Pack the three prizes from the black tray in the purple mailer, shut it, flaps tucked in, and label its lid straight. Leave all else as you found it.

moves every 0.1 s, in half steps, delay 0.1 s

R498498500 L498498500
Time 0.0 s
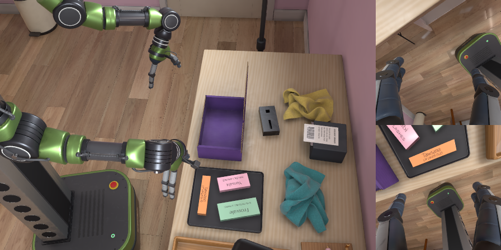C553 R466762399500600500461500408126t500425646i512574647m488574647e375685388 L451768517501600500432501426126t500575645i512426647m488426647e385678509

R484498499 L490498500
R461498497 L477498498
R432500492 L464500494
R413498489 L454498494
R411498489 L455498496
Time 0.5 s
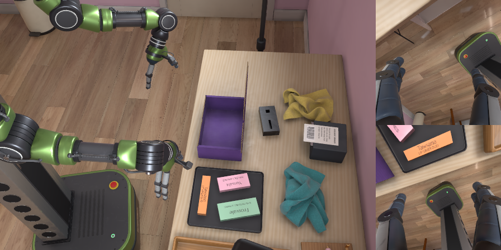C553 R459762398500600500461500408126t500425646i512574647m488574647e369686388 L447768517501600500432501426126t500575645i512426647m488426647e381680508

R425498491 L461498497
R450500495 L475498498
L487500498
hold
R500500500
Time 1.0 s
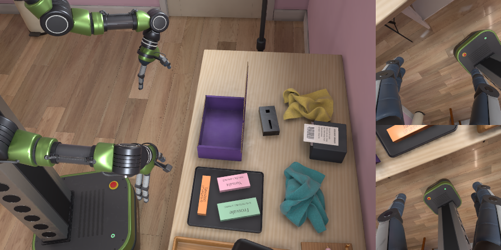C553 R446762397500600500461500408126t500425646i512574647m488574647e355687389 L440768516502600500432501426126t500575645i512426647m488426647e374682507

hold
hold
hold
R496498499
R496498499 L498498500
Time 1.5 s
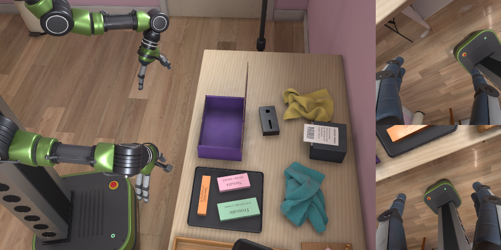C553 R446762397500600500461500408126t500425646i512574647m488574647e355687389 L440768516501600500432501426126t500575645i512426647m488426647e373683507

L498498500
hold
hold
hold
B506504496
B516509491
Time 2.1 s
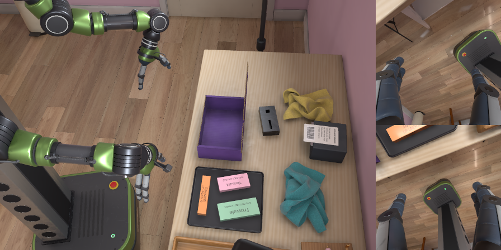C553 R446762397500600500461500408126t500425646i512574647m488574647e355687389 L440768516501600500432501426126t500575645i512426647m488426647e373683507

B526515485
B535521480
B543526475
R505500505 B549528471
B553530469
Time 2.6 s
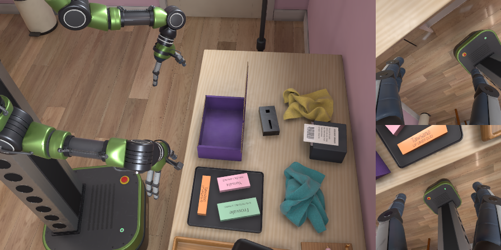C553 R457761400500600500455501411126t500425646i512574647m488574647e366687398 L459768519502600500428501431126t500575645i512426647m488426647e392683514

L498498498 B555531468
B555531468
B553530469
B548528471
B542525474
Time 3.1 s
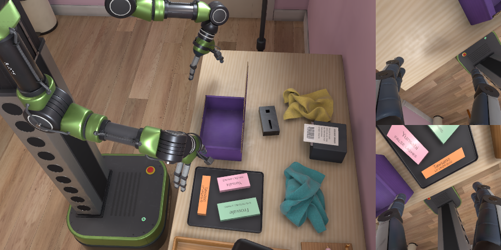C553 R480762404500600500445500416126t500425646i512574647m488574647e389687412 L496768523501600500420501440126t500575645i512426647m488426647e428683525

R494498499 B535521479
B526515485
B516509491
hold
hold
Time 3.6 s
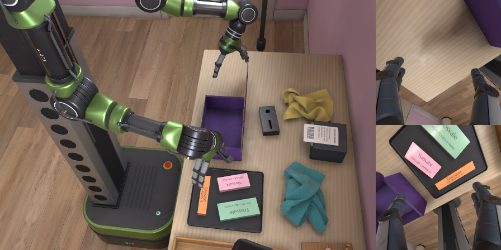C553 R493762405500600500439500421126t500425646i512574647m488574647e402687420 L518768523501600499416501446126t500575645i512426647m488426647e449683529

hold
hold
hold
hold
hold
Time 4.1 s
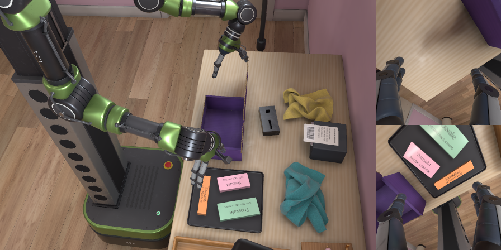C553 R492761405500600500439500421126t500425646i512574647m488574647e402687420 L516768522502600500416501446126t500575645i512426647m488426647e450683529

hold
hold
hold
hold
hold
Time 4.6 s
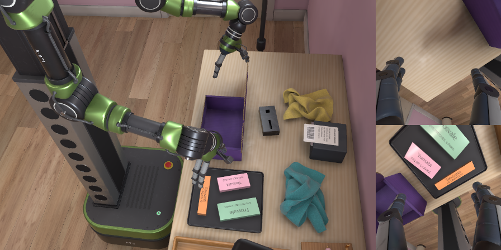C553 R493761405500600500439500421126t500425646i512574647m488574647e402687420 L517768522501600500416501446126t500575645i512426647m488426647e450683529

hold
Rt500494497i500506497m500506497
Rt500485492i500516492m500516492
Rt500477485i500524486m500524486
Rt500477484i500523484m500523484
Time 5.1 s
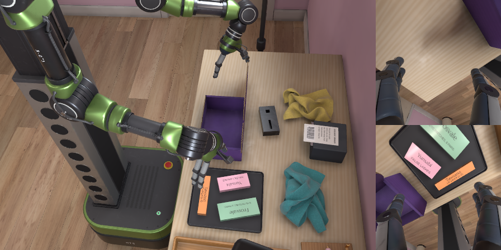C553 R493762405500600500439500421126t500420643i512579644m488579644e403687420 L517768522501600500416501446126t500575645i512426647m488426647e450683529

Ri500516488m500516488
Rt500492493i500508493m500508493
hold
hold
R495504495497494494500t500505503i500495503m500495503 L503486491493498495500t500495500i500505500m500505500
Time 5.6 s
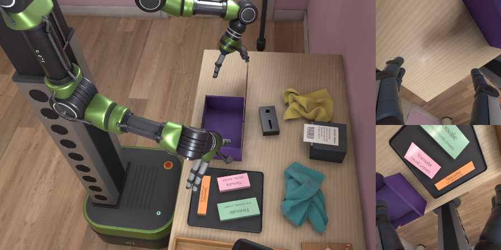C553 R493761405500600500439500421126t500397627i512602629m488602629e403687420 L517768522501600500416501446126t500575645i512426647m488426647e450683529

R490510492494486487500t500506505 L507474482486494490500t500488500i500512500m500512500
R483518487493478481500t500503502i500497502m500497502 L512460474477490484500t500488500i500512500m500512500
R481524483490474477500t500507505i500495504m500495504 L515454469472488479500t500489500i500511500m500511500
R480526481490470475500t500516510i500488508m500488508 L518448464468488477500t500489500i500511500m500511500
R480528479487470474500t500503502i500497502m500497502 L520446462468486477500t500489500i500511500m500511500
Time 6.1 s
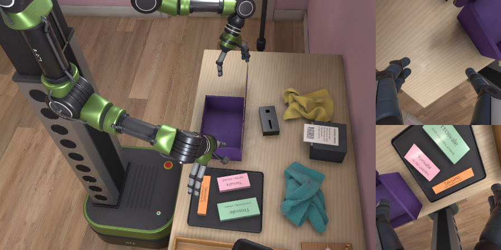C553 R491764403510599496449502414126t500403631i512597632m488597632e399687421 L520762518510599488419501441106t500563646i512439647m488439647e445684530

R482528479487470474500t500496497i500503498m500503498 L522446462468486477500t500489500i500511500m500511500
R482528479487470474500 L520448462468486477500t500489500i500511500m500511500
R482528479489470473500i500504497m500504497 L520448462465486476500t500489500i500511500m500511500
R482526479489468473500 L518448462465486476500t500489500i500511500m500511500
R482528479487470474500t500499499 L518448462468488477500t500489500i500512500m500512500
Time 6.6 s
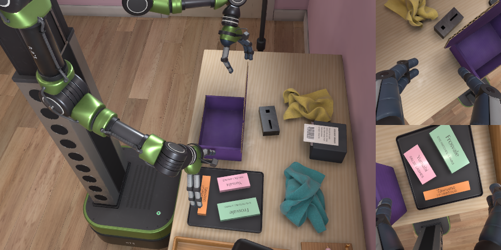C553 R488771398531595492471502404126t500404632i512596633m488596633e395687425 L525750509529590466426499433074t500546646i512455647m488455647e437686530

R482528481488472476500 L518452464469488477500t500488500i500512500m500512500
R485536486490478479500 L517458469474490480500t500488500i500512500m500512500
R490538492494484487500 L510470478479492485500t500495499i500504499m500504499
R495530495 L506480487t500484495i500513497m500513497
Lt500497499i500502499m500502499
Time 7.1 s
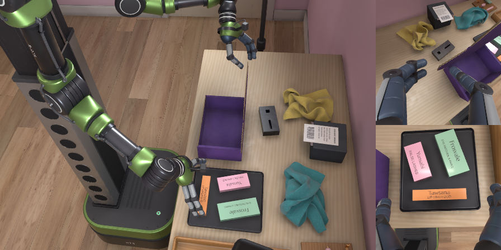C553 R485778394549587493490498400126t500403631i512596633m488596633e396687425 L529740501545575452431495427043t500530646i512470647m488470647e431687530

L498498498498500498500t500486497i500511498m500511498
R498498500500500500500 L498498500t500503502i500498501m500498501
Lt500504501
Lt500507502
R498500500 Li500498501m500498501
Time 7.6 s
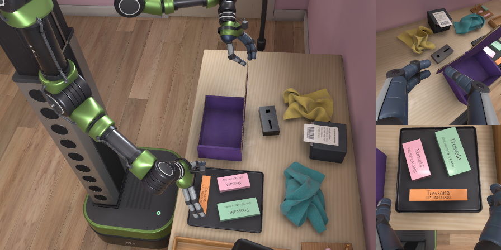C553 R485780394549587493492497400126t500403631i512596633m488596633e397687425 L530739500547573450432494427030t500523644i512476646m488476646e431687530

R502512500t500509506i500492505m500492505
R506534501t500512509i500488508m500488508
R508546501t500512509
R504544499t500512508i500490507m500490507
R502530500t500513507i500487508m500487508
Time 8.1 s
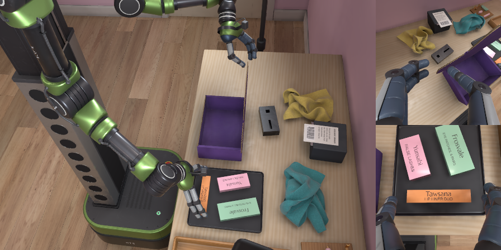C553 R486785394549587493492497400126t500413639i512587639m488587639e400687423 L530739500547573450432494427036t500527645i512474647m488474647e431687530

R498516500t500506503i500487506m500487506
Rt500505503i500493504m500493504
Rt500499500i500499500m500497501
R496502503500500500500t500505502i500499501m500496502
Rt500509503i500495502m500492503
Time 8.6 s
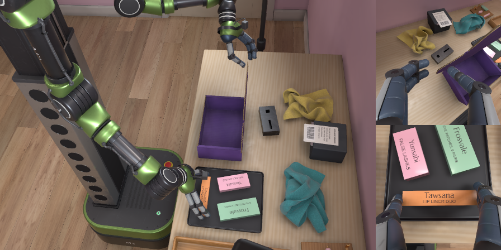C553 R486788394550587493492497400126t500421643i512575646m488580644e402687421 L530739500547573450432494427036t500527645i512474647m488474647e431687530

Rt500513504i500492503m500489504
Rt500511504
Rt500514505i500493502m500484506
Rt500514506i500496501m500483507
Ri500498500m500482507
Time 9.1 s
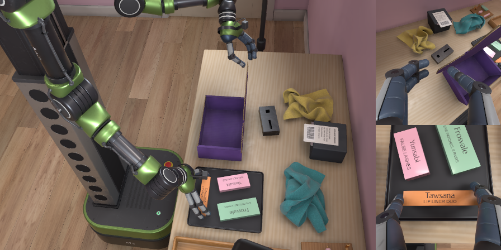C553 R486788394550587494492497400126t500424644i512568648m488580643e402687421 L530739500547573450432494427036t500527645i512474647m488474647e431687530

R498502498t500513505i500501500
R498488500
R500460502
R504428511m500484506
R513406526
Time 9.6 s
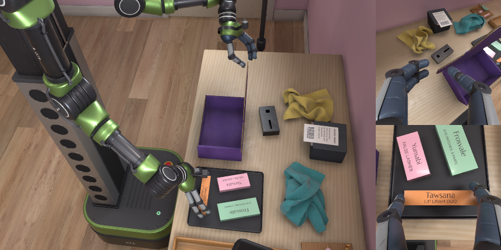C553 R487785394549587493492497400126t500425645i512568649m488580644e401687422 L530739500547573450432494427036t500527645i512474647m488474647e431687530

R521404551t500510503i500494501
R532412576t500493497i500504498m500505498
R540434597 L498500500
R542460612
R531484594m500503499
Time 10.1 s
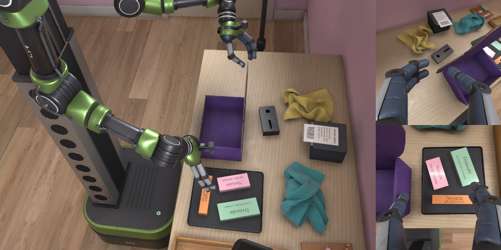C553 R493766409549587493491496400123t500430647i512570647m488570647e390686426 L530739500547573450432494427036t500527645i512474647m488474647e431687530

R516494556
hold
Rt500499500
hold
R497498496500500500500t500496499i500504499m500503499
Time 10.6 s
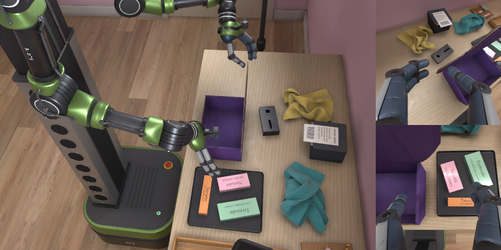C553 R496765418549587493492497400126t500427646i512572647m488572647e389686423 L530739500547573450432494427036t500527645i512474647m488474647e431687530

R492494477t500488494i500512494m500512494
R485492452498500500500t500481488i500520488m500520488
R475506425498502500500t500479487i500521487m500521487
R466524411t500486490m500515490
R460550412
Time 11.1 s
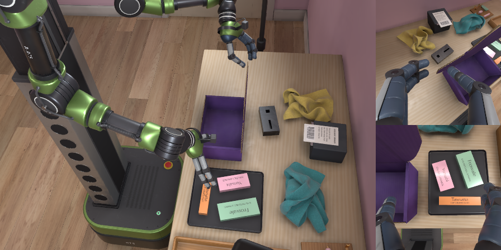C553 R494765409549587492491496400126t500407634i512591636m488591636e389686425 L530739500547573450432494427036t500527645i512474647m488474647e431687530

R460568424500502500500
R466570443t500499499
R475560460500502500500
R484536477
hold
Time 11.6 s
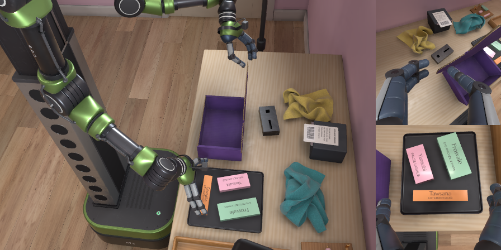C553 R486779395550586493490497401126t500403631i512596633m488596633e396687425 L530739500547573450432494427036t500527645i512474647m488474647e431687530

R496504499
hold
hold
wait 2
R500498500
R500500500
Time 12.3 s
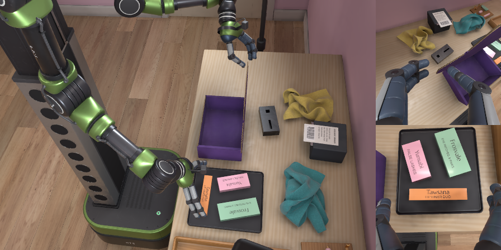C553 R486780394549587492490497401126t500403631i512596633m488596633e397687425 L530739500547573450432494427036t500527645i512474647m488474647e431687530

hold
R500500500
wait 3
R504520499t500508506i500493505m500492505
R508542499502500500500t500512509i500488508m500488508
R508548499i500489507
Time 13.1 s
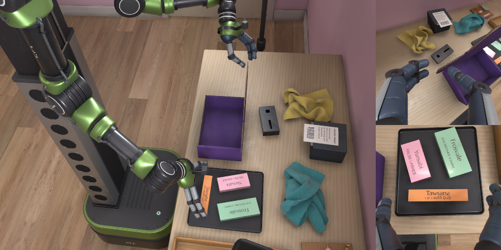C553 R486781394549587492490497401126t500404632i512595633m488595633e398687424 L530739500547573450432494427036t500527645i512474647m488474647e431687530

R504538499t500510506i500492505m500489507
R500522500t500514508i500487508m500487508
Rt500512506i500487507m500488506
Rt500501501i500498501m500499501
Rt500502501i500499500m500496502
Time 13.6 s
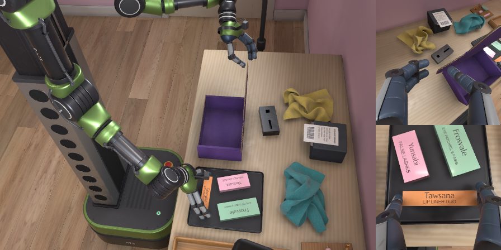C553 R488788394549587493490497401126t500422644i512576645m488580644e403687420 L530739500547573450432494427036t500527645i512474647m488474647e431687530

Rt500507502i500498500m500492503
Rt500510504i500494502m500490504
hold
Rt500514506i500490505m500483507
Ri500491504
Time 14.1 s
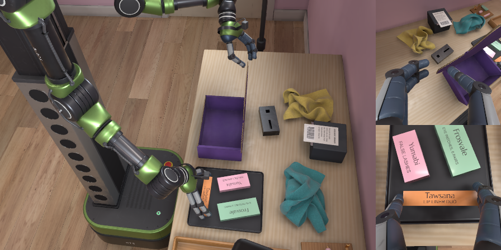C553 R488788394549587493490498401126t500423644i512573646m488580643e403687420 L530739500547573450432494427036t500527645i512474647m488474647e431687530

Rm500482507
Ri500497501
R500498500i500501500
R500474502
R501444506
